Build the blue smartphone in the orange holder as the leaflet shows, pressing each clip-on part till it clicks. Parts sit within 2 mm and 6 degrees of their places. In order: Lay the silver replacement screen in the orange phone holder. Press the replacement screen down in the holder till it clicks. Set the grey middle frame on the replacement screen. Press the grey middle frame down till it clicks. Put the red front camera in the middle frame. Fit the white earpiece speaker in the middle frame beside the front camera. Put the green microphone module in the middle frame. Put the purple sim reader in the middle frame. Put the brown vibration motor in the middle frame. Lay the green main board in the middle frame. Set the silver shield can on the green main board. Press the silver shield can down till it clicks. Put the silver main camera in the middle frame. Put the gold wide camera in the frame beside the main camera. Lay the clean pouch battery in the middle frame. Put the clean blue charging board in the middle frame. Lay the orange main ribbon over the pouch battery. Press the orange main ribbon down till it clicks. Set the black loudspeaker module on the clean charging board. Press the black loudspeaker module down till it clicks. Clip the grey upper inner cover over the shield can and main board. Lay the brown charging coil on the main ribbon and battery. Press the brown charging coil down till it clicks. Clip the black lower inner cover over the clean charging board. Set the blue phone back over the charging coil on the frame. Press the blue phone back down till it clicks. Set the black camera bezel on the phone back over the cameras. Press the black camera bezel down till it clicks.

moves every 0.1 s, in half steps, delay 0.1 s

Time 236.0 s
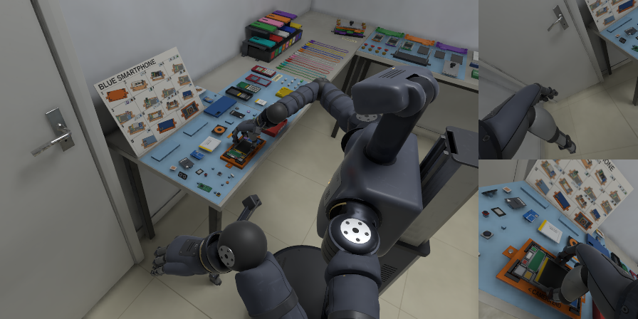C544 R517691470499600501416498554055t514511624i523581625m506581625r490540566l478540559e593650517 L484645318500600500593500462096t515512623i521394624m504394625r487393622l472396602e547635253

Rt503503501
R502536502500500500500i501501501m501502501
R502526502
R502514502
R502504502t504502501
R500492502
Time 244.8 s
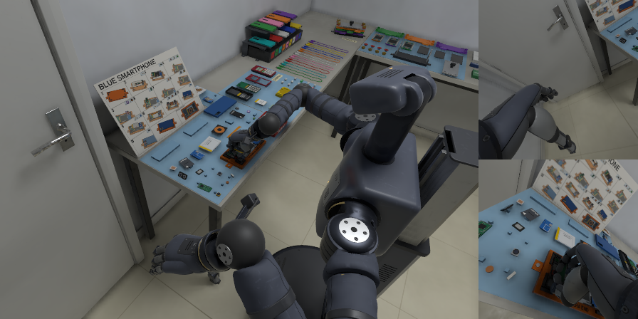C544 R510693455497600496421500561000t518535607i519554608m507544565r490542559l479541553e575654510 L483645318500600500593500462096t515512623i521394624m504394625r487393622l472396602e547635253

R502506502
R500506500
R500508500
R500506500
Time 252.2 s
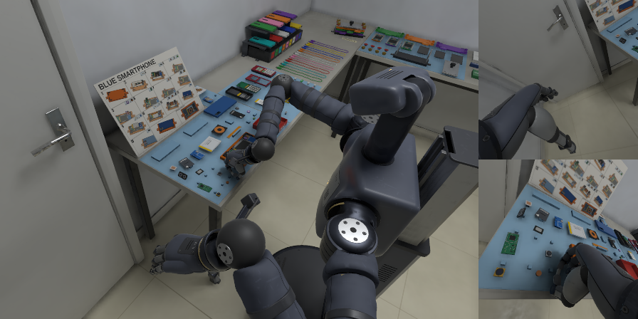C544 R506697435496600497440500580004t518533606i518560608m507545566r490542558l478541553e548635491 L483645319500600500593500462096t515512623i521394624m504394625r487393622l472396602e547636253

R500500500545500436500e442420385
R498506502549500434500e446460383
R500512502542500443500
R502516502528500459500e469540444
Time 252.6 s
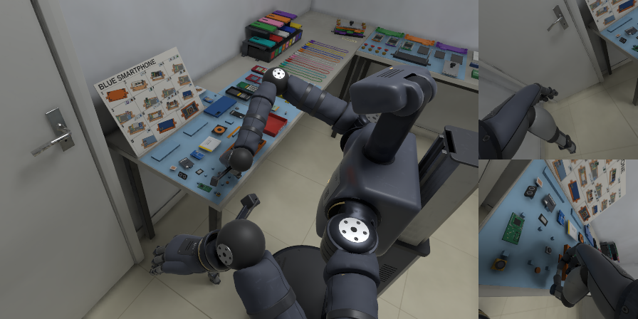C544 R508696436537589528440500580004t518533606i518560608m507545566r490542558l478541553e537620468 L483645318500600500593500462096t515512623i521394624m504394625r487393622l472396602e547635253

R502514502517500477500e484538476
R500510502e492522489
R500506502e498510498
hold
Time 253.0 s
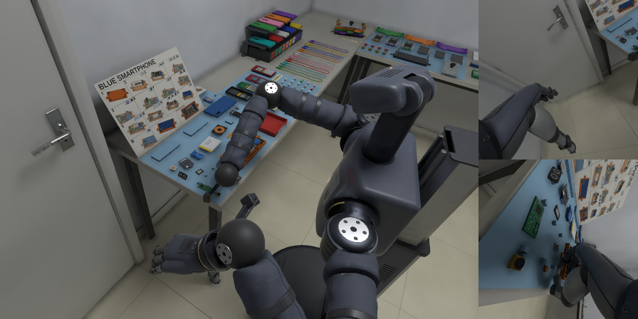C544 R508698437554574540440500580004t518533606i518560608m507545566r490542558l478541553e532626460 L483645319500600500593500462096t515512623i521394624m504394625r487393622l472396602e547635253

R500502500
hold
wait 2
Rt500501500i500498499
Rt500501500i500499500
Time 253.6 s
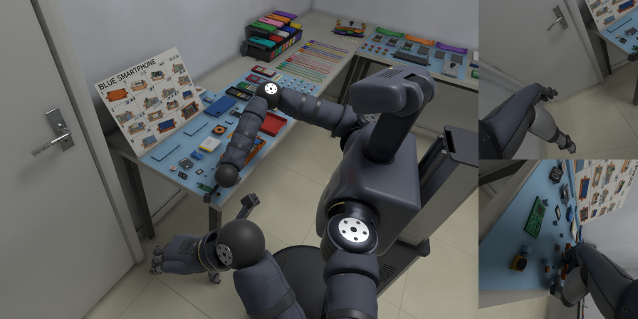C544 R508699437554574540440500580004t518533606i518560608m507545566r490542558l478541553e532627460 L483645318500600500593500462096t515512623i521394624m504394625r487393622l472396602e547635253

Rt500498500i500502500
Rt500497500i500503500
Rt500495501i500504500
Rt500493501i499508499m500500502r500500502l500500502
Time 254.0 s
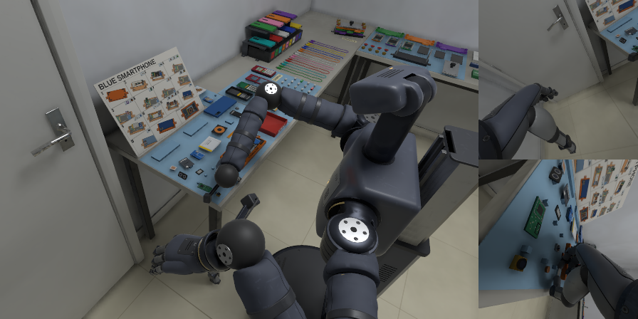C544 R508699437554574540440500580008t518530607i518562609m507545566r490542558l478541553e532627460 L483645318500600500593500462096t515512623i521394624m504394625r487393622l472396602e547635253

Rt500496499m500499505l500499504
Rt499497499i499504499m500500506
Rm500499505r500500502l501499504
Rm500500504
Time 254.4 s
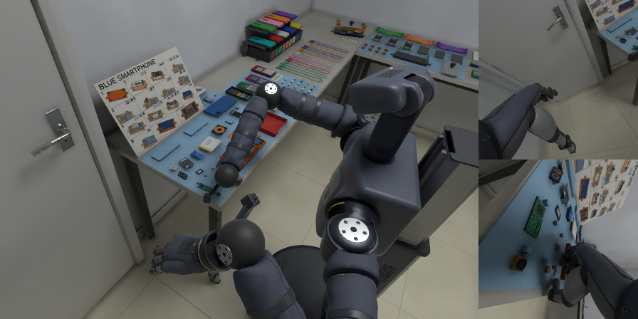C544 R508699437554574540440500580017t517525606i517569608m507544571r490542561l478540557e532627460 L483645318500600500593500462096t515512623i521394624m504394625r487393622l472396602e547635253

Rt500501500r500500502l500500502
Rr499500502l500500501
R500494500493500509500e505482507
R500488500483500523500r500500502e518454528
R503486504468500543500e533454560
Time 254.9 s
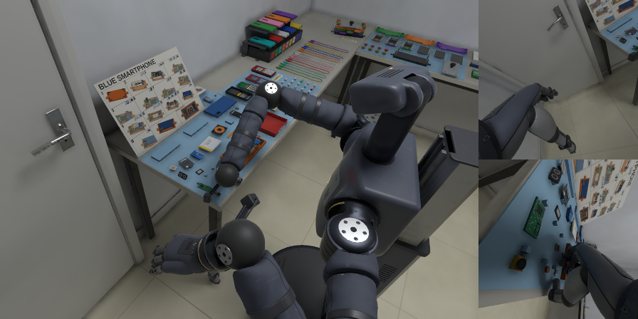C544 R508699437552577538440500580016t517525606i517569608m507544574r490542563l479539559e533625461 L483645318500600500593500462096t515512623i521394624m504394625r487393622l472396602e547635253

R505490505453500564500e553470597
R505494503451502566500r500499501e560486604
R502500502460502555500
R500504500475502534500t500499500
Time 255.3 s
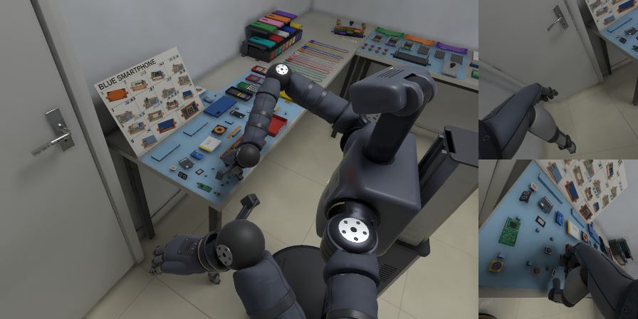C544 R507697436515598512441500580016t517526606i517569608m507544574r490541565l479539559e543618479 L483645319500600500593500462096t515512623i521394624m504394625r487393622l472396602e547635253

R500504500490500514500r500499501
R500502500
R500502500
hold
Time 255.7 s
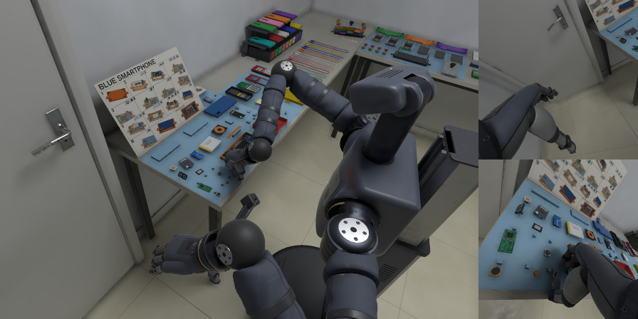C544 R507698436500600500441500581017t517525606i517569608m507544574r490540566l479539559e547620485 L483645318500600500593500462096t515512623i521394624m504394625r487393622l472396602e547635253

hold
hold
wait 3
R500506500500506500500t501505500i501495500
R500510500500510500500
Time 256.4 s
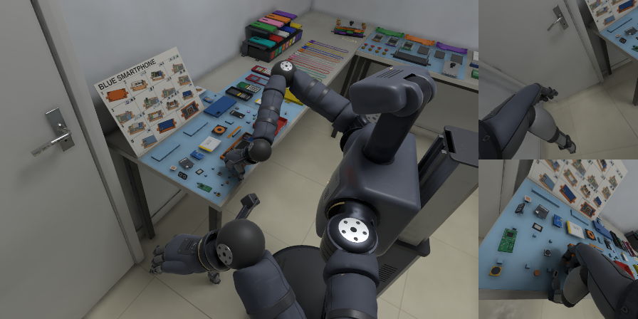C544 R507698436500600500441500581016t517525606i517569608m507544574r490540566l479539559e547620485 L483645318500600500593500462096t515512623i521394624m504394625r487393622l472396602e547635253

R500508500500508500500i501495500
Ri500495500
Rt500501500i500495500
Rt500502500i500495500
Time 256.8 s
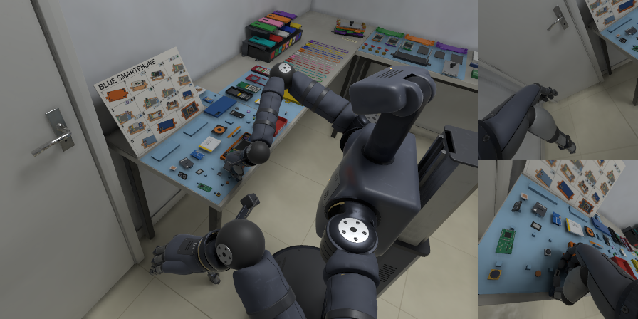C544 R507700436500600500445500584008t518530606i518562608m507544574r490540566l479539559e546621484 L483645318500600500593500462096t515512623i521394624m504394625r487393622l472396602e547635253

Rt500503500i501495500
Rt500504500i501495500
Rt500500499i500499500
Rt500502498i500497498m500500499r500501498l500500499
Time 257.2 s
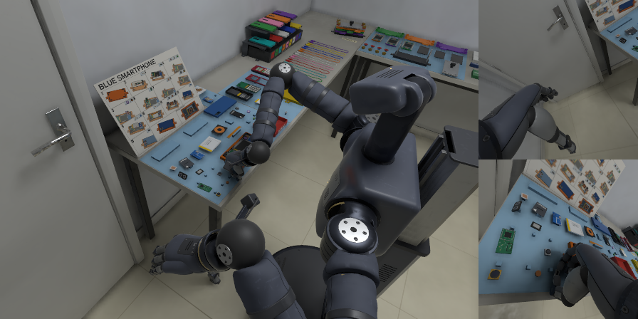C544 R507700436500600500445500584005t517532607i519558609m507544574r490540566l479539559e546621484 L483645318500600500593500462096t515512623i521394624m504394625r487393622l472396602e547635253

Rt500503498m500500497r500500497l500500497
Rt501504499i501496498r500500497
R500498500m500500497r500500497l501501497
R500494500t500503498m500500497r500500497
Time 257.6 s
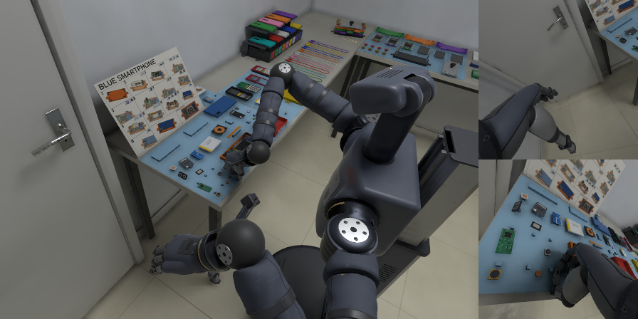C544 R507700436500600500445500584004t518532607i518559608m507544571r490540563l478539557e546621484 L483645318500600500593500462096t515512623i521394624m504394625r487393622l472396602e547635253

R500486500m500500497r500500497l501501498
R501476504500498500500
R501466520498490500500m500500497r500501498l500500498
R498462543498478502500e552470549
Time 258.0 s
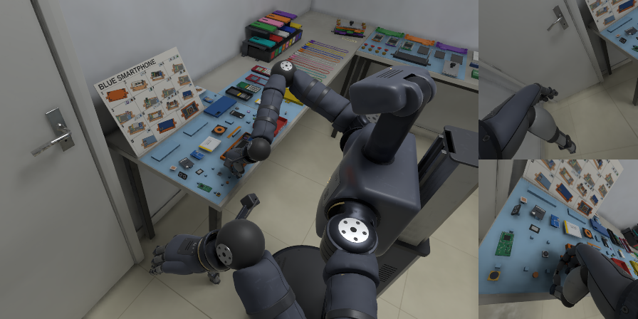C544 R507696436500600500444500583004t518532607i519559609m507544568r490540560l479541554e547620485 L483645318500600500593500462096t515512623i521394624m504394625r487393622l472396602e547635253

R498474569496462503500e582478574
R497490585497454505500m500500499r499501499
R498502577497458505500
R498510555498470502500
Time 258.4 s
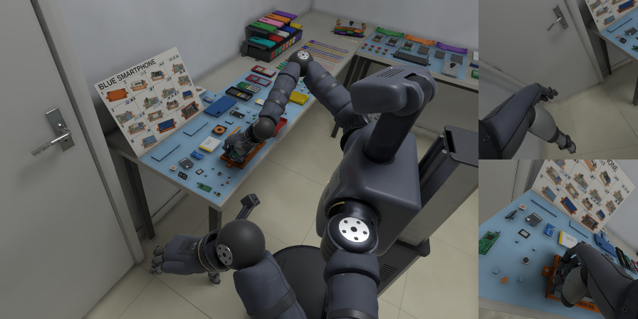C544 R506691451498600497423500564004t518532607i519559609m507544566r490541559l479540553e563616500 L483645319500600500593500462096t515512623i521394624m504394625r487393622l472396602e548635252

R498510527500484500500
R499506506
hold
R500502500
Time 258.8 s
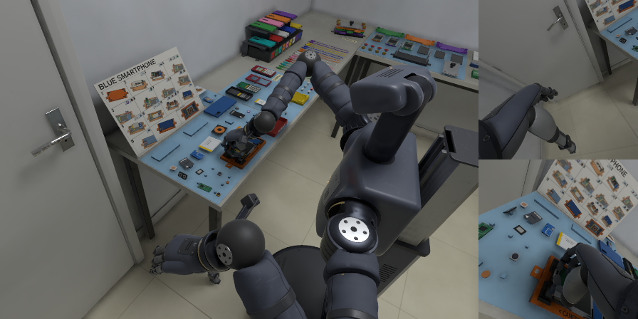C544 R506693457498600497417500555004t518532607i519559609m507544566r490541559l479540553e572619507 L483645318500600500593500462096t515512623i521394624m504394625r487393622l472396602e548635252

hold
hold
hold
R502502500
R502504502
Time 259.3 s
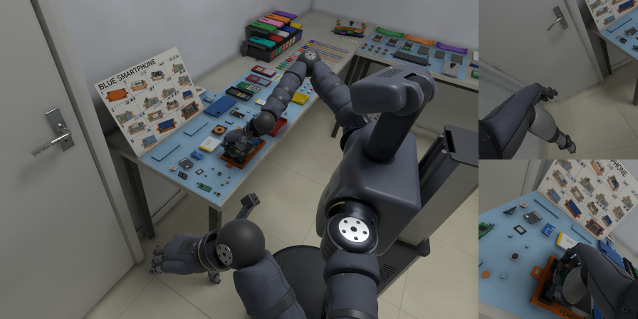C544 R505693457498600497417500555004t518532607i519559609m507544566r490541559l479540553e572619507 L483645318500600500593500462096t515512623i521394624m504394625r487393622l472396602e547635252

R502504502498500500500
R500504502
hold
R500502500
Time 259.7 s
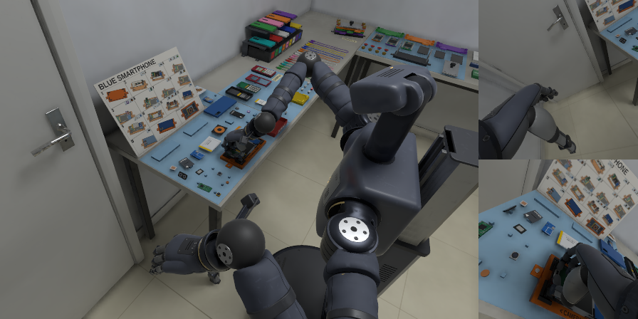C544 R506694457498600496417501555004t518532607i519559609m507544566r490541559l479540553e573620507 L483645319500600500593500462096t515512623i521394624m504394625r487393622l472396602e547635252

hold
hold
hold
Rt500501499i500497499
Rt500499500i500499500
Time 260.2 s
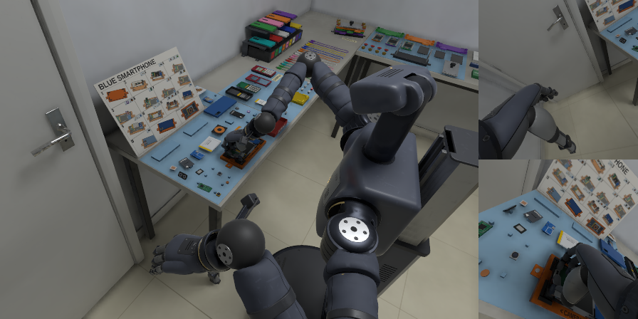C544 R506694457498600496417501555004t518532607i519559609m507544566r490541559l479540553e573620507 L483645318500600500593500462096t515512623i521394624m504394625r487393622l472396602e547635252

R500496500t500498500i500502500
R500494500t500497500i500503500
R500494500i500506500m500500501r500500501l500500501
R500492500t499500500i500504499m500499505r500500503
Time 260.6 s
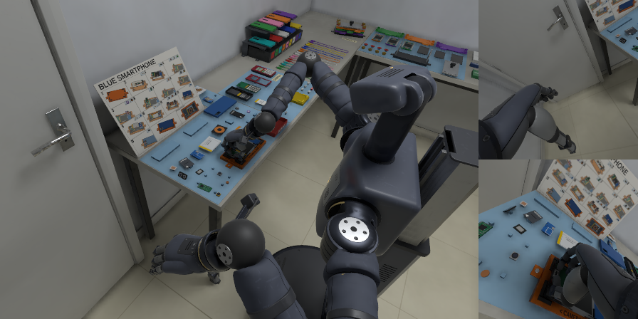C544 R506694457498600496417501555007t518530607i518560609m507544566r490541559l479540553e573619507 L483645318500600500593500462096t515512623i521394624m504394625r487393622l472396602e547635252

R500490500t500501500m500500506r500500504l500500502
R500488500m500500506
R500490500i499500500r500500502l500500502
R500494500i499499500m499500502r500500502
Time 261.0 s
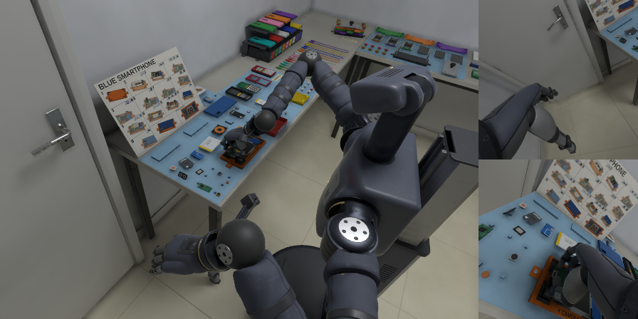C544 R506692457498600496417501555009t518530607i518564608m507544572r490541562l478540555e573619507 L483645318500600500593500462096t515512623i521394624m504394625r487393622l472396602e547635252

Rr500500502l500500502
Rm500500501r500500502
Rm500500501l500500502
Rr500499501l501500501
R502500502r500499501
R504500514500492500500l501499501
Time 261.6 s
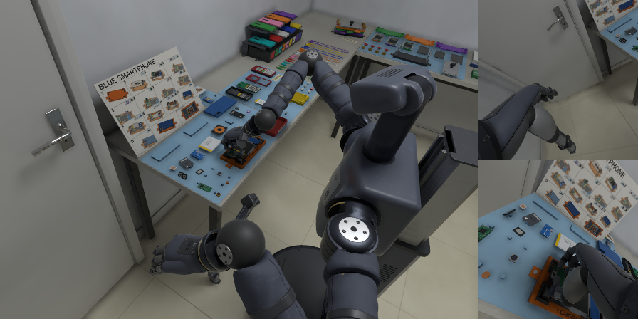C544 R506691457498600496417501555008t518531607i518563608m506543574r490541565l478540558e573618507 L483645318500600500593500462096t515512623i521394624m504394625r487393622l472396602e547635252

R508498527500482500500e543500520
R518498554500466500500e584506534
R528500577502452500500e618520543
R531500584502448502500e625518534
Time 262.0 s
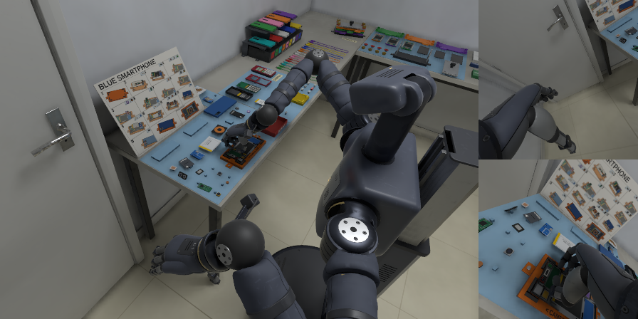C544 R508691463499600496410501543008t518531607i518563608m506543574r490540566l479539559e583619512 L483645318500600500593500462096t515512623i521394624m504394625r487393622l472396602e547635253

R529500581500448502500e613518521
R528500577502450500500
R526500575502452500500
R526500575502452500500e565536504
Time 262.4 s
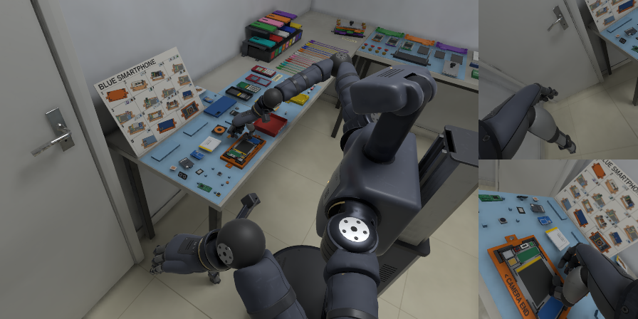C544 R514691481500600497400500506008t518531607i518563608m506543574r490540566l479539559e608624518 L483645319500600500593500462096t515512623i521394624m504394625r487393622l472396602e547635253

R526500575502452502500e551542502
R525500573502452502500e533540501
R526500577502448500500e518532501
R529500583502444500500e504524501
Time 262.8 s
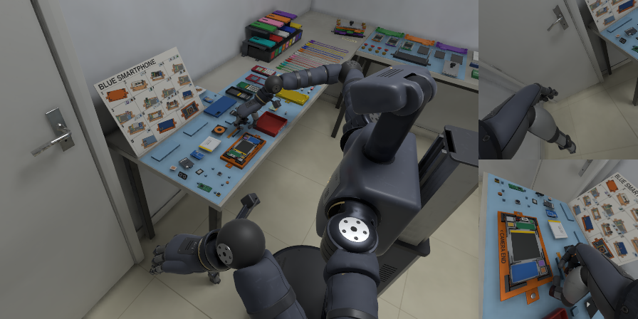C544 R519691497500600498404499471008t518531607i518563608m506543574r490540566l479539559e619632518 L483645319500600500593500462096t515512623i521394624m504394625r487393622l472396602e547635253

R531500586502442500500e490520503
R531504586502442502500e474512504
R529512583502444502500e462504504
R522520565502456502500
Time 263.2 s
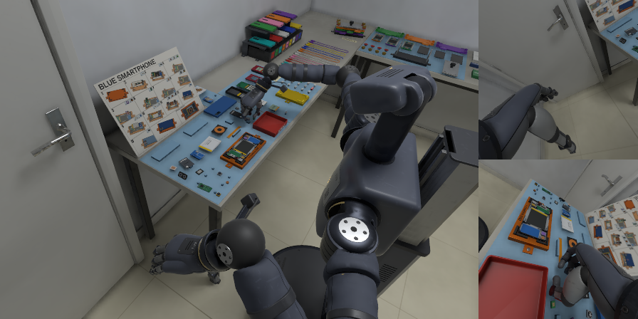C544 R526691516501600499424500434008t518531607i518563608m506543574r490540566l479539559e618636519 L483645319500600500593500462096t515512623i521394624m504394625r487393622l472396602e547635253

R515526542502472500500
R507524521502486500500
R503518508
R500510500
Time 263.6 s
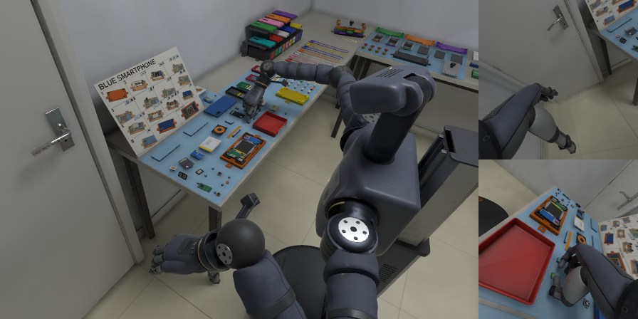C544 R529696526500600499442500419008t518531607i518563608m506543574r490540566l479539559e612638519 L483645319500600500593500462096t515512623i521394624m504394625r487393622l472396602e547635253

R498506498
hold
hold
hold
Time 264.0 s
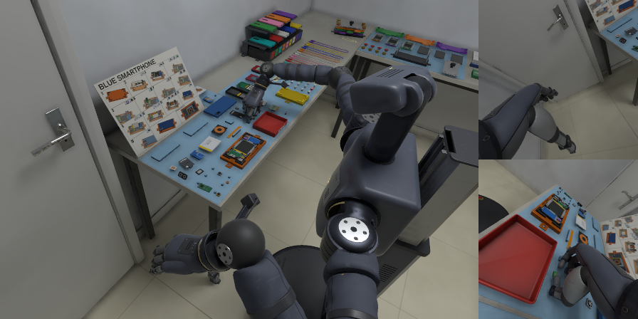C544 R529698526500600500442500419008t518531607i518563608m506543574r490540566l479539559e611638519 L483645318500600500593500462096t515512623i521394624m504394625r487393622l472396602e547635253

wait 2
R500504500500498500500
R500508500
R500510500
hold
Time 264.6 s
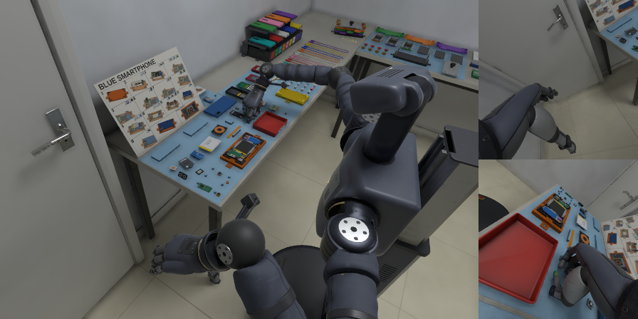C544 R529699527500600500443500418008t518531607i518563608m506543574r490540566l479539559e611638519 L483645319500600500593500462096t515512623i521394624m504394625r487393622l472396602e547635253

R502504500
hold
hold
Rt500505499i501495500
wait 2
